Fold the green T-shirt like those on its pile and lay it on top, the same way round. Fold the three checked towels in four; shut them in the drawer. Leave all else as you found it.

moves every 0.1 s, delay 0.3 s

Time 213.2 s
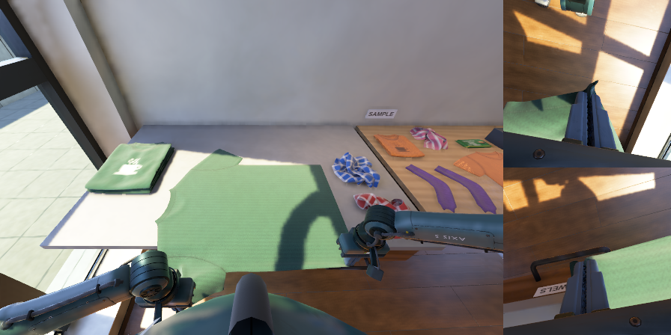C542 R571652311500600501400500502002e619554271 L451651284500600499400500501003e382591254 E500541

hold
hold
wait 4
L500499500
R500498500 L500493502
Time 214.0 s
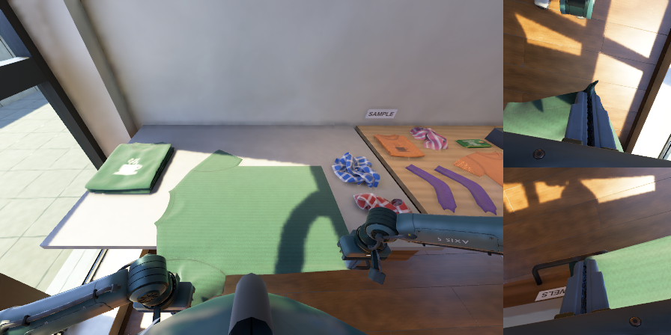C542 R571652310500600500400500502002e620554271 L451651283500600499400500501003e382591253 E500541

R500496501 L500485505
R500492503 L500476509
R500490504 L500469512
R500490506 L500467514501501501500
R501491507500499501500 L501469516
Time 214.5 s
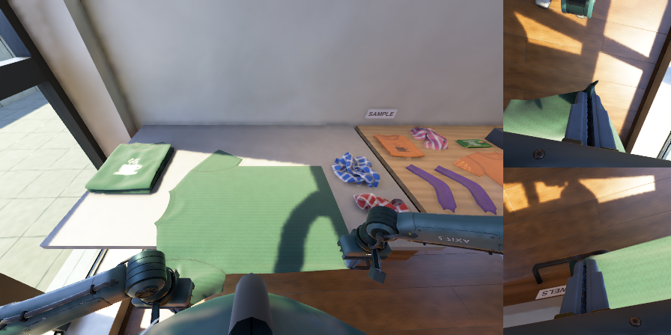C542 R571650310500600500400500502002e620554270 L451645285500600499400500501003e381590255 E500541

R501491507 L501471518500500500500
R501491507500500500500 L501473519
R500491508499500500500 L500474521e501487524
R499491509 L500475524e498479528
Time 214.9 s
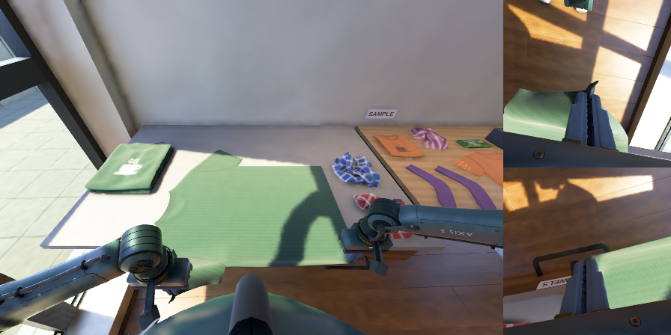C542 R571646313500600500400500501002e620553270 L451633290500600500400500502003e382588259 E500541

R500491510498500500500 L500476526e498475529
R500492511 L500477528e500475527
R500492512498500500500 L500478530e502478524
R500493512498500500500 L500480531e503480522
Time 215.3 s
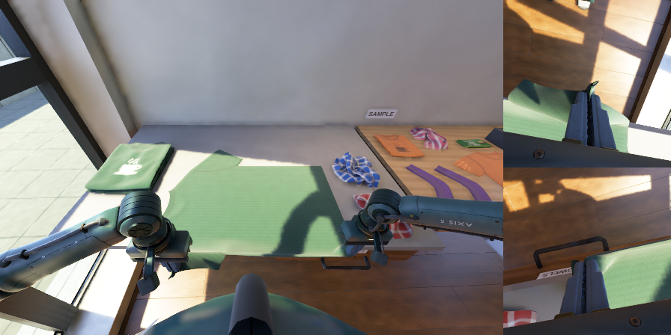C542 R571643316499600499400499501002e620551271 L451622299500600500400500502003e383583269 E500541

R500494513498500500500 L500485531501500499500e505485518
R501495514498500500500 L500488532
R500495515497500500500 L500490533502500500500
R500496516497500500500 L500491535503500500500
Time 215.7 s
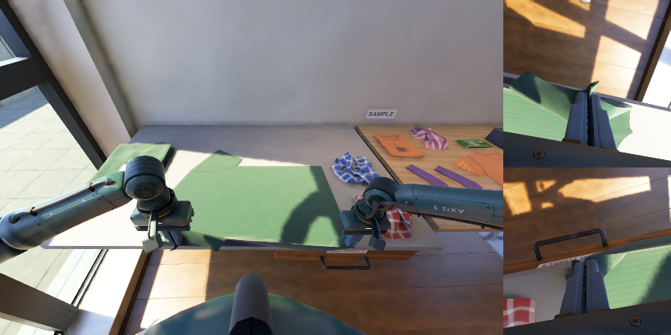C542 R571639321499600496400499501002e618550274 L451614312499600500400499502003e384574280 E500541

R500496517497500499500 L500493536503500500500
R500497517497500499500 L500495536503500500500
R500499517497500500500 L500497536504500500500
R500500516497500500500 L500499535504500500500
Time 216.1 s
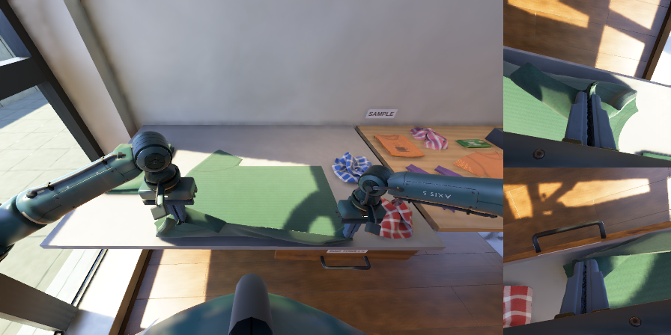C542 R571637328499600491400500501002e615550280 L452609328500600503400500502003e389571287 E500541

R501501514498500500500 L500502536505500500500
R501502514498500500500 L499506536506500500500
R501505514498500500500 L499510536507500500500
R500506514498500500500 L500513535507500500500
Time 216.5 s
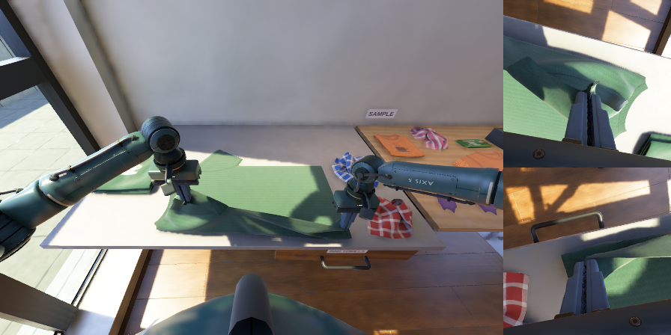C542 R571636334500599487400500502002e611551284 L452609341500600507400500502003e393570291 E500541

R500506512498500500500 L499516534507500501500
R500506511 L499517532507500501500
R500507511499500500500 L500519529507500500500
R500508511498500500500 L500521526506500500500
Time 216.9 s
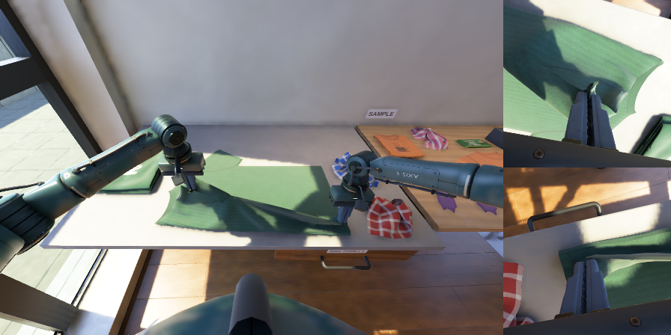C542 R571639341499599483400499502002e605553289 L452614358500599517400500502003e400571296 E500541

R500509510 L499525525506500500500
R501510509499500499500 L499528524506500500500
R501511508499500499500 L499530521506500500500
R500511507499500500500 L500531519506500500500
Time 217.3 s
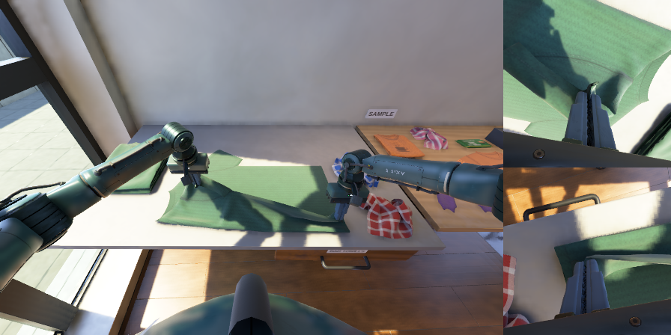C542 R571641345499598481400499502002e602555292 L452621368500597524400499502003e404572297 E500541

R500511506499500500500 L499532517505499500500
R500510505 L500531514504499500500
R500508504 L500530510504500500500
R501507503 L499526508
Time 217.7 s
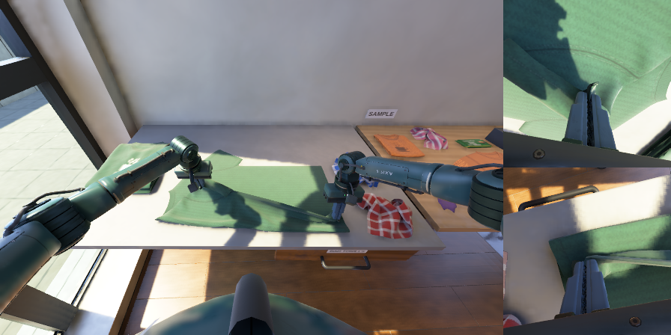C542 R571646348499598479400500502002e595560295 L453635378500595532400500502003e411577298 E500541

R501506502 L499520505502500500500
R500504501 L499514503
L500508502
hold
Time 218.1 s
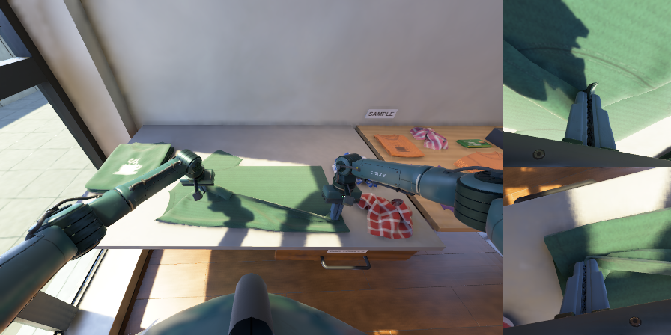C542 R571650349499598479400500502002e593562296 L453646382501594535400500502003e416581298 E500541

L500500500
hold
L499499499
R500498498499500500500 L500494497499500500500
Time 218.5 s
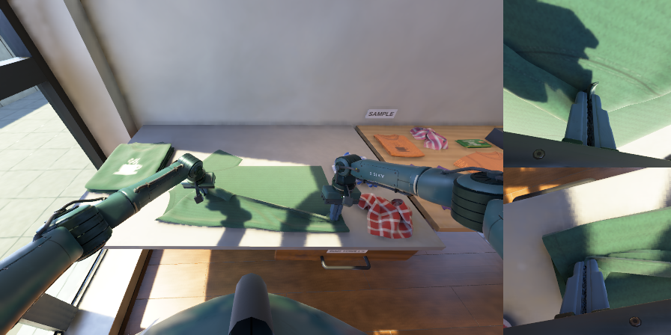C542 R571650350499598479400500502002e593562297 L453648383501593536400500502003e417582298 E500541

R501494496 L500487493497500500500
R501490493499500500500 L500479488495499500500
R501488490499500500500 L500475483493499500500
R500489488498499500500 L500473479493500500500
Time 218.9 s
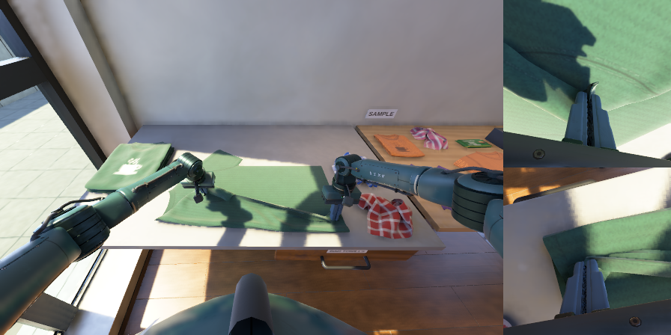C542 R571649349499598479400500502002e593561296 L453646381501594534400500502003e415581298 E500541

R500490488498499500500e509490497 L500475478492500500500
R500491487497500500500 L500477477492500500500e487490499
R500491487497500500500 L500477476492500500500
R500492485496500500500 L500477473491500500500
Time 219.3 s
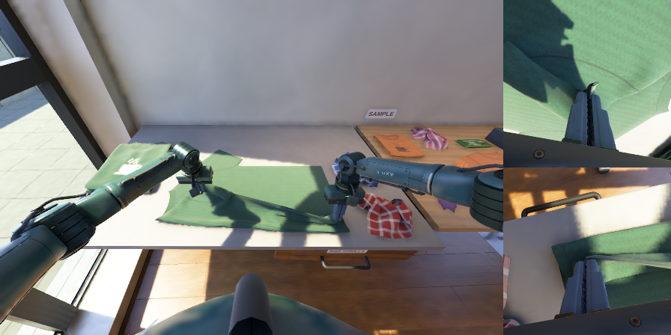C542 R571645345500597477400500501002e597559295 L452636374500596527400500502003e411579297 E500541

R500493485496500500500 L501477471491500500500
R500494484495500500500 L501479470491500500500
R500494484495500500500 L501482469491500500500
R500495484495500500500 L501487468490500499500
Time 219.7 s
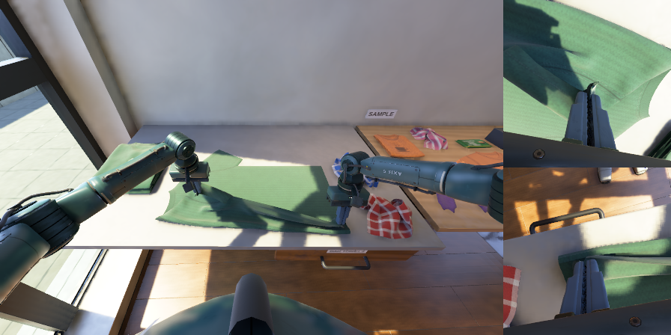C542 R571641339500596473400500501002e601556293 L452627363500599515400499502003e405576296 E500541

R500497484495500500500 L501492467489500499500
R500499484494500500500 L500496466487500500500
R500500484493500500500 L500499465486500500500e495499497
R500501485493500500500 L501501465485500500500e493494499
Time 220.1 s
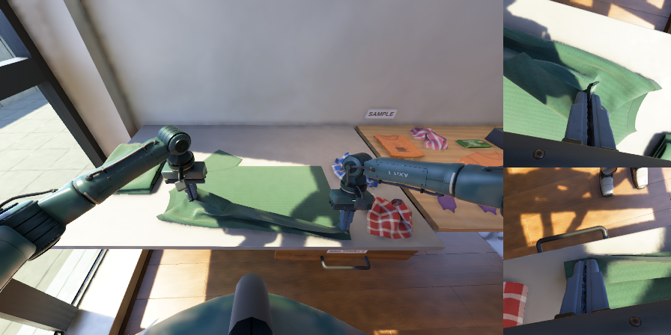C542 R572639332500594466400500501002e603554291 L452620351500600503400500502003e401574295 E500541

R500502485493500500500 L501501465485500500500e491489500
R500504486493500500500 L501501467486500500500e491488500
R500504488494500500500 L501502471488500500500e492490499
R500504491496500500500 L500503477491500500500e495495499
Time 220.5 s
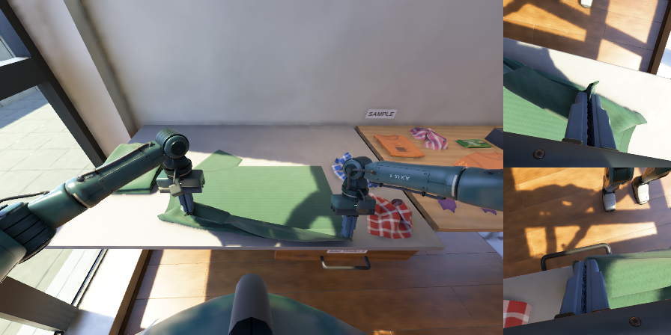C542 R571639326500590457400500501002e604555290 L452620336499599483400500502003e398573293 E500541

R500502494497500500500 L500502484494500499500e496496499
R500501496 L500501492496500500500
L500500498
hold
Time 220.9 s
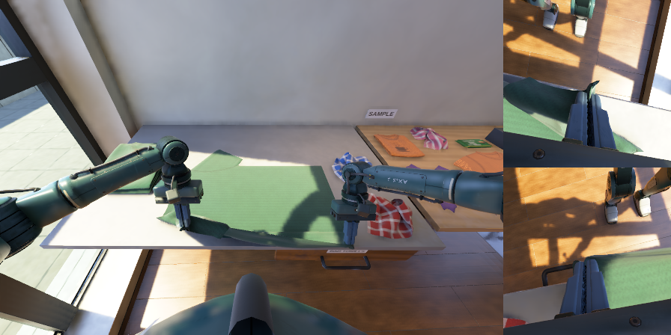C542 R571641321499587451400500501002e604556290 L451621325499595468400499502003e395570293 E500541

hold
hold
hold
hold
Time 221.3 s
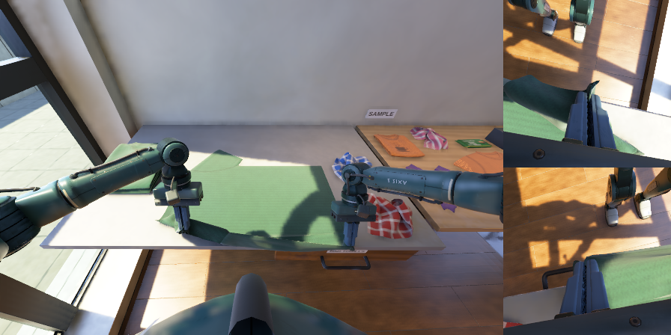C542 R571641321499587450400500501002e603557290 L451621323499594466400499502003e395569293 E500541

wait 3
R500501499 L500501494
R500501497 L500503488
R500502495501500500500 L499506482500500499500
R500503494 L499507478
R499504494502500501500 L499508476
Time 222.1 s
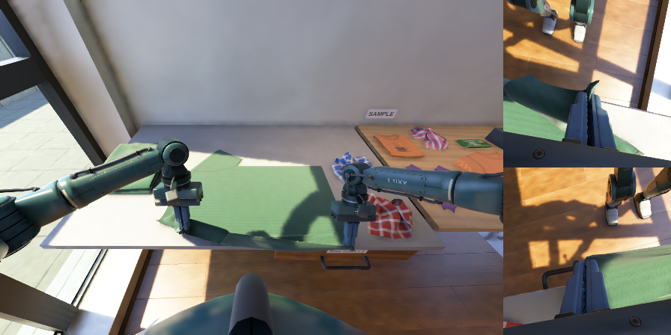C542 R571641320499587450400500501002e604557290 L451621322499594466400499502003e394569292 E500541

R499504494 L500509476
R500503494501500500500 L500510476
R500503494502500500500 L499511476
R499504494503500500500 L499511477502500500500
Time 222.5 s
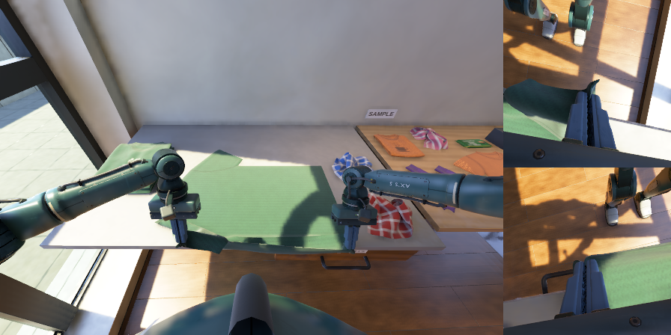C542 R571642318499588452400500501002e606557288 L451624313500594466400500502003e389571287 E500541

R499504494504501500500 L499512478503500500500
R499504495504500500500 L499513478503500500500
R500504495504500500500 L499513479503500500500
R500504495504500500500 L500512481504500500500
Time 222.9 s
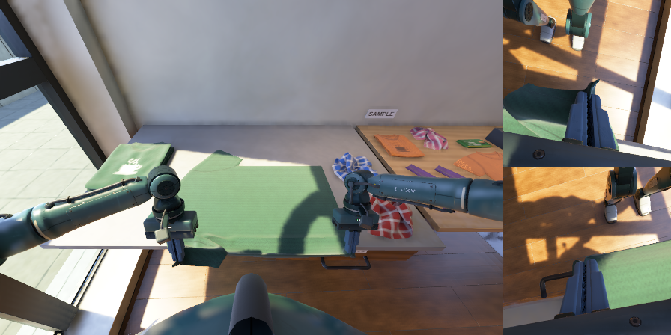C542 R571644316499589454400500501002e607557286 L451628304500594467400500502003e386573283 E500541

R500503496504500500500 L499511484
R500502497 L500509488502500500500
R500502498502500500500 L500507492
L500504496501500500500
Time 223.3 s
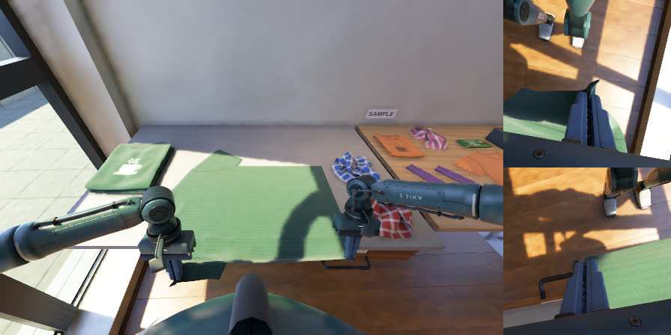C542 R570646314499592460400500502002e610556283 L450634294500596473400501502003e382575276 E500541

hold
hold
hold
hold
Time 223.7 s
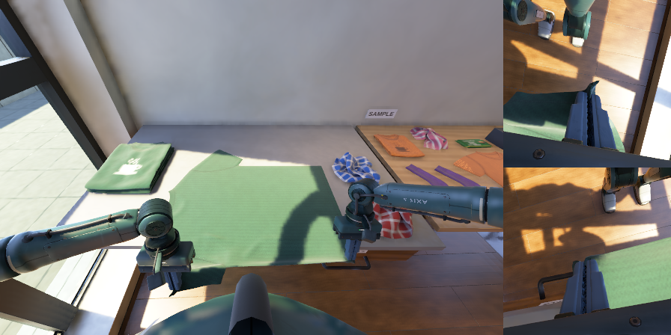C542 R570646313499593463400500502002e611556282 L450636291500597474400501502003e381575275 E500541

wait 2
R500498502499500500500 L499495505499500501500
R500496504497500500500 L499489511498500501500
R499494506495500500500 L499483518496500500500
R499493508494500500500 L498480522495500500500
R499493509494500500500 L498481525495500500500
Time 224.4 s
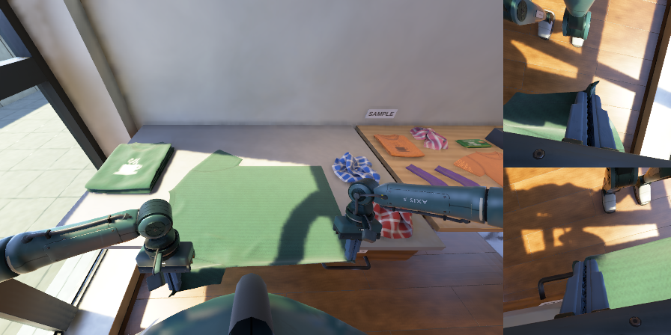C542 R571646313499592462400500502002e610556283 L450635293500596473400500502003e382575277 E500541

R499493509494500500500 L498483526495500500500
R499494510495500500500 L499486528495500500500
R499494511496500500500 L498489529496500500500
R499495511497500500500 L498491529e512493516
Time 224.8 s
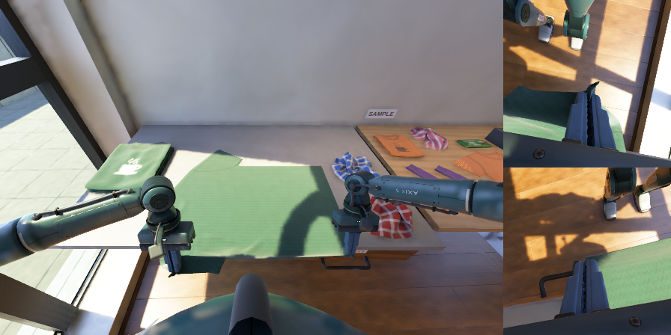C542 R570643316499589455400500502002e608556286 L449628301499595468400500502003e384573281 E500541

R498496511498500500500 L498493530498500500500e512492516
R498497512498500500500 L497494531e512487518
R499498513 L497495532499500500500e513487518
R499498514499500500500 L497497532e514490516
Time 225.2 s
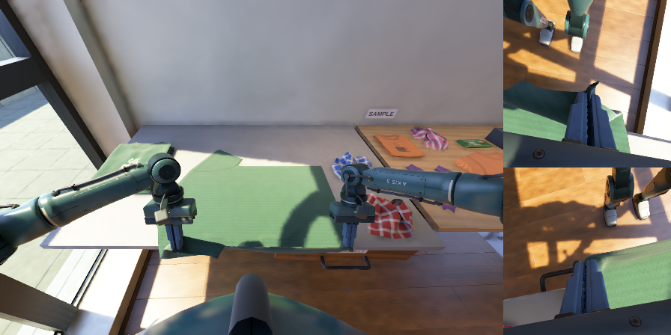C542 R570640321499586449400500502002e602557291 L449623314499592462400500502003e391570289 E500541

R498499513 L498500532
R498501513 L497504532502500501500
R499503513502500500500 L497507531504500501500
R500504512 L498510528504500500500
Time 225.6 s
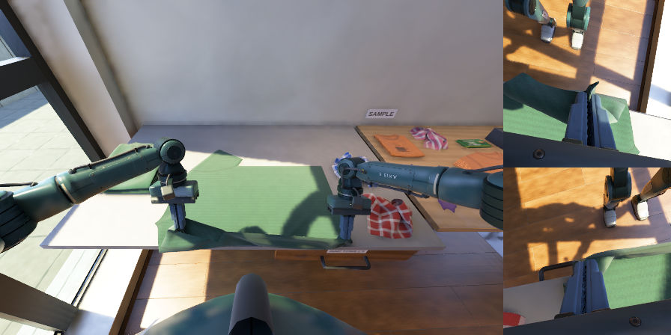C542 R569639327498585447400499502002e597558295 L448621328499592460400500502003e397566296 E500541

R499504510502500500500 L499510523504500500500
R499504508 L499509518
R500503506 L499507513502500500500
R500501503 L499504507
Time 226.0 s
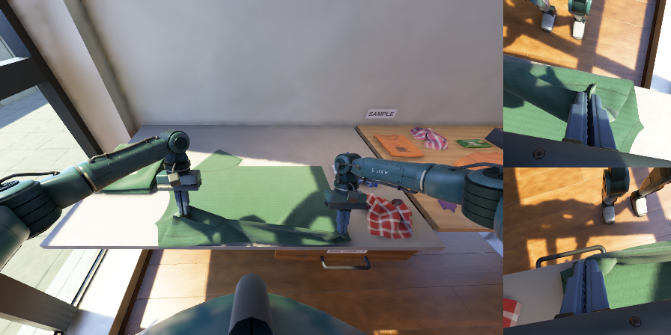C542 R569640332498586449400499502002e593560297 L447625340499593463400500502003e404566300 E500541

R500500501
hold
hold
hold
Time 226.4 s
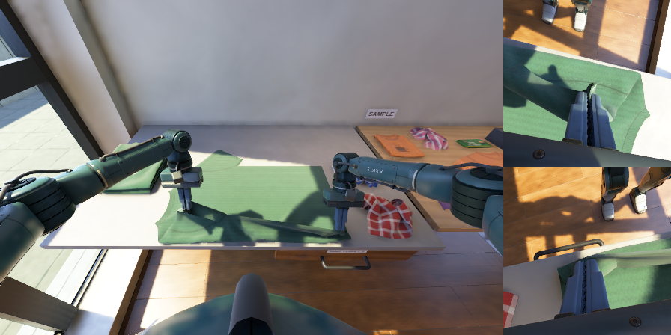C542 R568641334498586449400499502002e592560298 L447627345499594466400500502003e406566301 E500541

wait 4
R500501502501499500500 L500502506502500500500
R500501504502499500500 L500505513505500500500
R501502507503500499500 L501508521507500500500
R501503509504500499500 L501511526509500500500
R501504510505500500500 L501513528510500500500
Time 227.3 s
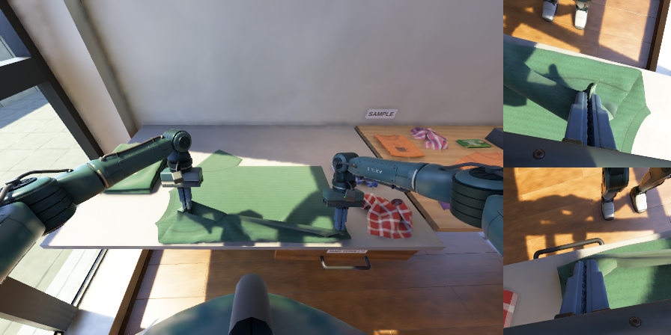C542 R568642335499587451400499501002e592560298 L447628347499595469400500502003e407566302 E500541

R501505510505500500500 L501515528510500501500
R502505510504500500500 L501516527511500501500
R502507510505500500500 L502517527513500500500
R503508510505500500500 L502518526514500500500
